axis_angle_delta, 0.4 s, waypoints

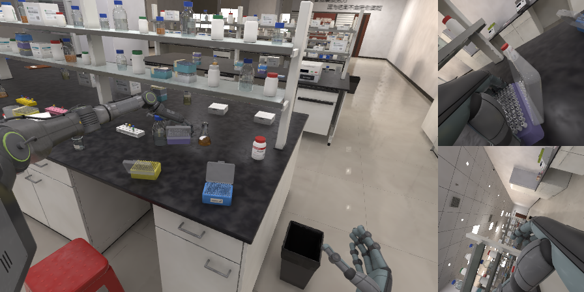R 839 -13 197, -14 92 37, 99 16 0, 108, tips 18 -7 148, 25 118 149, 5 118 149, -15 119 145, -32 115 126. L 575 853 108, 15 5 -99, -97 20 -14, 114, tips 18 13 147, 25 -129 146, 5 -125 148, -15 -125 145, -33 -119 125. Camera 388 -292 669, 31 83 -47, 95 -32 4

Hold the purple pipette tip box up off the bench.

right position: 0.0 0.0 5.0; rotation: 0.67 -0.58 0.47 0.1; gripper: 10.8; thumb: 0.0 0.0 0.0; index: 0.0 0.1 0.0; middle: 0.0 -0.1 0.0; ring: 0.0 0.1 0.0; little: -0.1 0.4 -0.2
left position: 0.0 0.0 5.0; rotation: -0.48 0.44 -0.76 0.1; gripper: 10.5; thumb: -0.1 -3.0 0.5; index: -0.1 2.2 0.5; middle: 0.0 0.7 0.1; ring: 0.1 0.6 0.1; little: 0.0 -0.2 0.0
